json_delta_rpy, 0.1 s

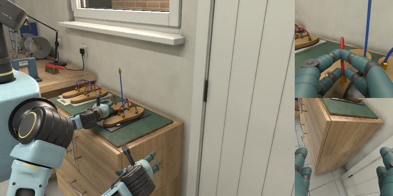R 337 -235 71, 56 68 -47, 83 -42 38, 112, tips 19 -66 131, 19 66 131, -19 66 131, -19 -66 131. L 558 271 78, 84 54 -8, 54 -84 0, 0, tips 18 0 130, 19 -8 133, -19 -9 132, -19 8 132. Base. Camera -99 -772 599, 62 69 -37, 74 -67 -1

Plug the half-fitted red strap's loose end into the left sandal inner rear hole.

{}
